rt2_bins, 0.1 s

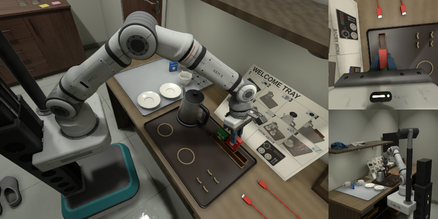R 642 -355 105, 6 -34 -94, -98 -19 0, 21. Base. Camera 200 -547 682, 30 58 -76, 91 -40 6

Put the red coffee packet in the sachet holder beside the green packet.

0 128 128 126 128 128 128 210 128 128 128
